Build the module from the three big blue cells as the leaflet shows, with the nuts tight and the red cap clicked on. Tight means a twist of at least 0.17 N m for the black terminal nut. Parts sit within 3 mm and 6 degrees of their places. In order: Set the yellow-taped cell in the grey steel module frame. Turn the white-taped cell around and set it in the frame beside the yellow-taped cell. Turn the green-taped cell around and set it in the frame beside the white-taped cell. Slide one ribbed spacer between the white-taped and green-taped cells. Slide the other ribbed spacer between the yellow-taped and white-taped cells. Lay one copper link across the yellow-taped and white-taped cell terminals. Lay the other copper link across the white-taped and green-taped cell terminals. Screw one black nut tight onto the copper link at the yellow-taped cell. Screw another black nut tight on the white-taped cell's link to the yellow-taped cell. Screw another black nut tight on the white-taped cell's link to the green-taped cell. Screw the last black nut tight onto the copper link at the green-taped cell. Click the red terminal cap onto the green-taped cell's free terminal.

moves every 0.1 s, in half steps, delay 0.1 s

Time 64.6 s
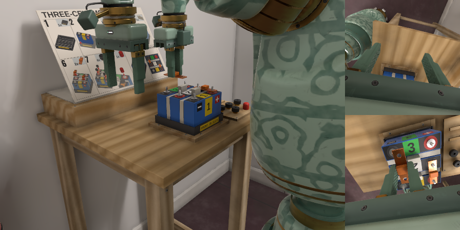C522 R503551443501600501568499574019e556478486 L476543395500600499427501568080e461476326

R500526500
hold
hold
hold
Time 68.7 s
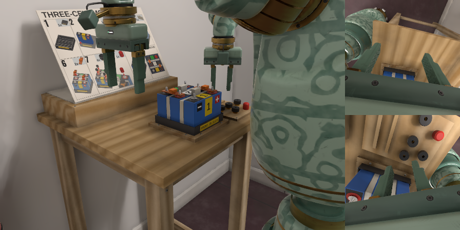C522 R542571467500600500599500485035e591489512 L476543395500600499427500568080e461476325

R500532500500500500500
hold
R500502500
hold
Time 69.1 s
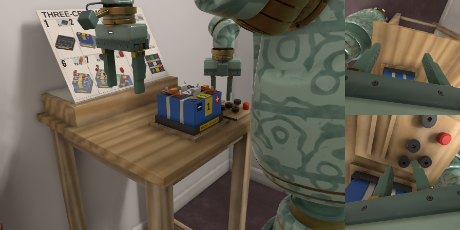C522 R542576467500600500599500485035e590492512 L476543395500600499427500568080e461476326

hold
R504514499
R506528497
R504534499
R503530500
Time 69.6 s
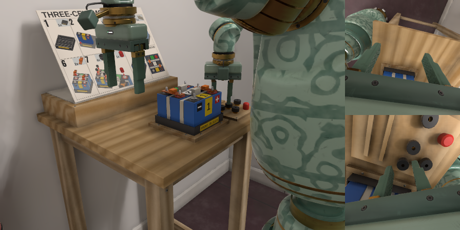C522 R542580467500600500599500485035e590495512 L476543395500600499427501568080e461476326

R501518499
R500504500500500503465
hold
R500498500500500500500
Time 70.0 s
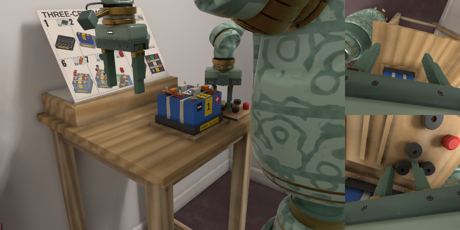C522 R542583467499600500599501485021e590497512 L476543395500600499427500568080e461476326

hold
R500496500
R503482500
R501464499
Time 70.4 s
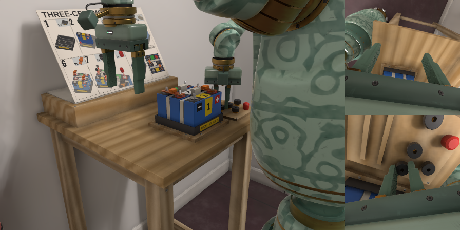C522 R542581467500600500599500485021e590496512 L476543395500600499427501568080e461476326

R500440497500494500500
R498422491500486500500
R492414480501464499500
R487418468501442499500
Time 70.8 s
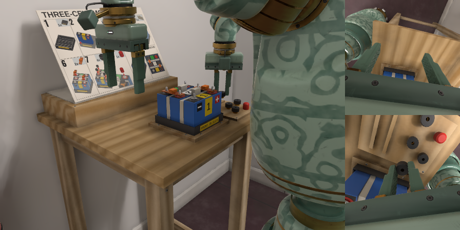C522 R541566465499600500600501498021e591486511 L476543395500600499427501568080e461476326

R480432461501426499500
R479448459500420497500
R479462459499420499500
R479468457499418499500
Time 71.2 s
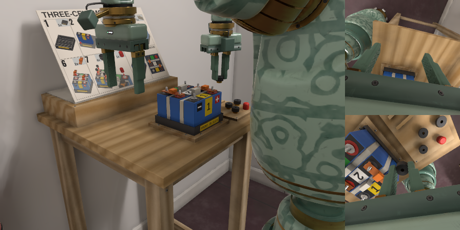C522 R537554456500600500585500553021e584475506 L476543395500600499427501568080e461476326

R479472457500418500500
R479474459500418500500
R482486462500426500500
R484500468500436500500
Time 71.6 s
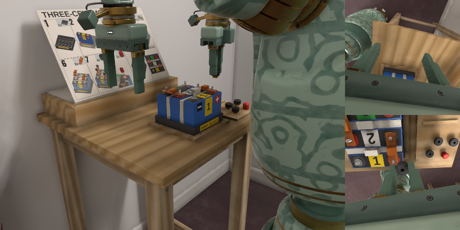C522 R532549448500600500542500591021e576470500 L476543395500600499427500568080e461476326

R490516480500460500500
R496526493
R500520500
hold
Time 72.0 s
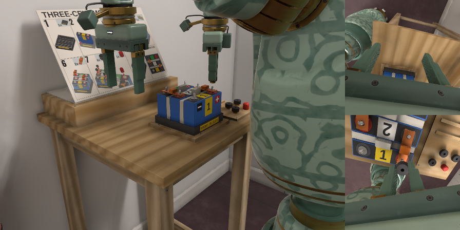C522 R531553445500600500525500597021e572472498 L476543395500600499427501568080e461476326

hold
hold
R501500499
R500502497499500499500
R500506497
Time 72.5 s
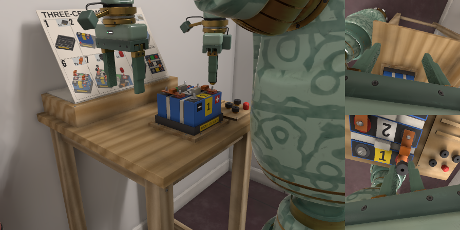C522 R531554445500600500525500597021e572473498 L476543395500600499427500568080e461476326

R500508500
R500510500
R501510499
R501510499
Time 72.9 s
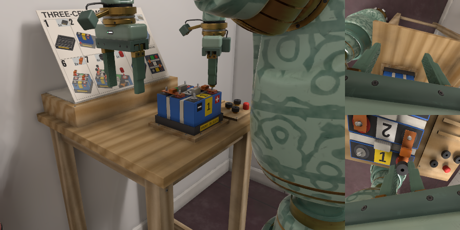C522 R531556445500600499525500597021e571474498 L476543395500600499427501568080e461476326

R501508501
R501506501
hold
hold
R501502499500526500500
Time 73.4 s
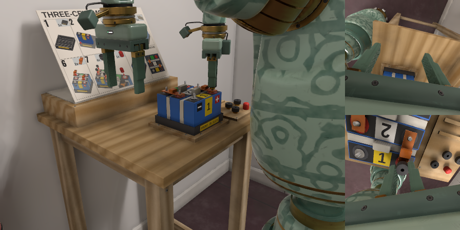C522 R531557445500600499525501597021e571475499 L476543395500600499427500568080e461476326

R501502499501554501500
R501502499501580501500
R500502500500598500500
R500502500500608500500
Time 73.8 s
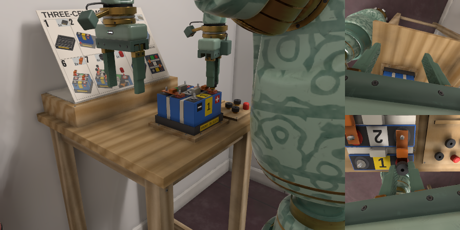C522 R531557445500600500564500577021e571477499 L476543395500600499427501568080e461476326

R501502499500614500500
R501502499500616500500
R501502499500616500500
R501502499500614500500
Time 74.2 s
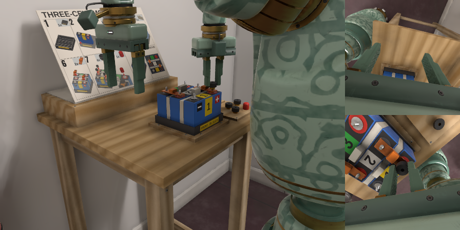C522 R531557445500600499600500505021e572482501 L476543395500600499427501568080e461476326

R501502499500614500500
R501502499500616500500
R501502499501614501500e502536509
R501502499500616500500
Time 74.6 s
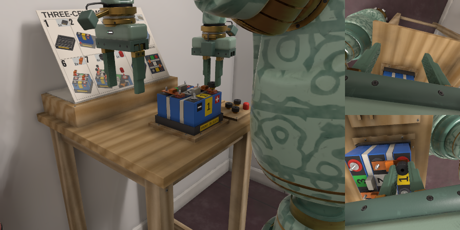C522 R531557445500600500571499429021e572488502 L476543395500600499427500568080e461476326

R500502500500614500500
R501502499500616500500
R501502499501616501500
R500502497500614500500
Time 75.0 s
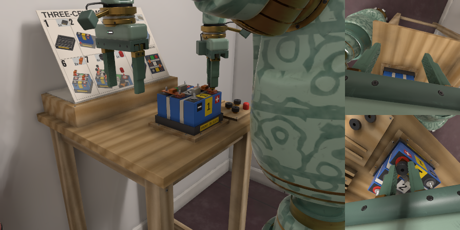C522 R531557445500600500495500400021e572495503 L476543395500600499427500568080e461476325

R499502499499616501500
R499502499499614501500
R500500497500616500500
R500500497500614500500
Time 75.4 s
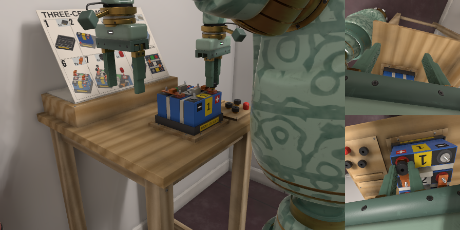C522 R531557445500600500423500436021e573502503 L476543395500600499427500568080e461476326

R500500497499610501500
R500500497499592501500
R500500497499564501510
R499500499500514500509
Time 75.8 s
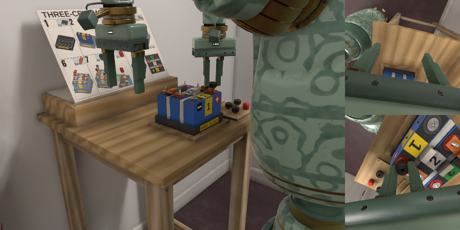C522 R531557445500600500400500503024e573508503 L476543395500600499427501568080e461476326

R500500500500462500500
R500500500500424500500
R503500500500402500500e501474504
R503498500500392500500
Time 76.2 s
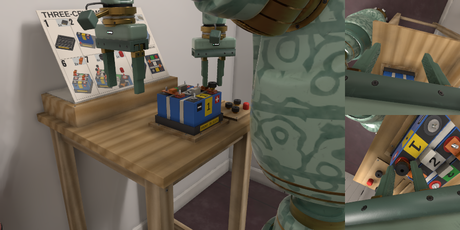C522 R531557445500600500404500471030e573504503 L476543395500600499427500568080e461476326

R501498499500386500500
R500498500500388500500
R500498500500388500500
R501498501500386500500
